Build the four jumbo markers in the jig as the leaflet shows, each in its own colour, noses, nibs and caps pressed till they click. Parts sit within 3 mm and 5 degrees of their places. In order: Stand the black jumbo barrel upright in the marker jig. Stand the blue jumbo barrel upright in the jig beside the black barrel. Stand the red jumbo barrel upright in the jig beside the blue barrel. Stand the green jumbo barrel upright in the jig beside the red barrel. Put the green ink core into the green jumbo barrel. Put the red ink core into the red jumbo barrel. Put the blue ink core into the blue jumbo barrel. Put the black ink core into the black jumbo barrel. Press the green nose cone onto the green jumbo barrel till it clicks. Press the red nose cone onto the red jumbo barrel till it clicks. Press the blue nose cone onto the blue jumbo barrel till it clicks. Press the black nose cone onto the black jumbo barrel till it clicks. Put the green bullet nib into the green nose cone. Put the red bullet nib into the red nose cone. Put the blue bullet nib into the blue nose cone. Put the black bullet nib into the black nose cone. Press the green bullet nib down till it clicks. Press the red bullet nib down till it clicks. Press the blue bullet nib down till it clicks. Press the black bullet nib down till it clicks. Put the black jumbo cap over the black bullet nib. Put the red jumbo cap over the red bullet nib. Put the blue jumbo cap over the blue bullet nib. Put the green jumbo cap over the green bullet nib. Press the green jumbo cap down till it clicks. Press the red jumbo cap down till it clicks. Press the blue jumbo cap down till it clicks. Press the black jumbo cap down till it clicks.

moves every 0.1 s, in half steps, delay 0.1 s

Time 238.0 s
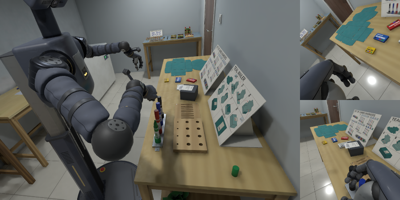C531 R478606437466579551583499556027t515526624i524568625m506568625r490540566l479539560e473563318 L463606556500600501451501413028t515475624i523432626m506432625r490460566l478461560e376563559

hold
R515506504500500502500
hold
hold
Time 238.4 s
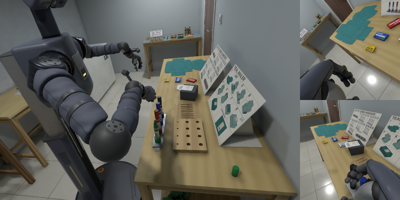C531 R479607437465579551583500556027t515526624i524568625m506568625r490540566l479539560e469564318 L464607556499600500451500413028t515475624i523432626m506432625r490460566l478461560e373563559

R491496497
hold
hold
hold
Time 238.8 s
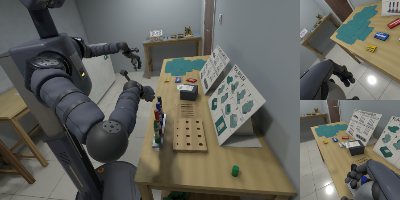C531 R477607437465579551583500556027t515526624i524568625m506568625r490540566l479539560e469563317 L462606556500600500451500413028t515475624i523432626m506432625r490460566l478461560e373563559

hold
R496498501501502504500
R498498500504504510500
R500496502505506515500
